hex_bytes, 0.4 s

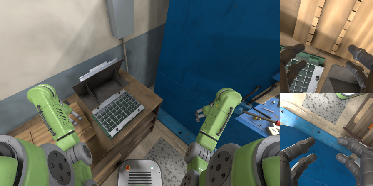R 419 670 288, 0 100 0, -97 0 22, 40, tips 18 -28 146, 18 28 147, -18 28 147, -18 -28 147. L -415 631 275, 1 100 1, -89 1 46, 79, tips 19 48 147, 18 -48 147, -18 -48 146, -18 48 147. Base. Head 0 53. Camera 778, 0 80 60, 100 -1 0

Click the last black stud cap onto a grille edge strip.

800800800800800800AE7800800800800800800800800800800800800BBD9318037E97F764E5DD800800800800800800800800800800800800800800800800800
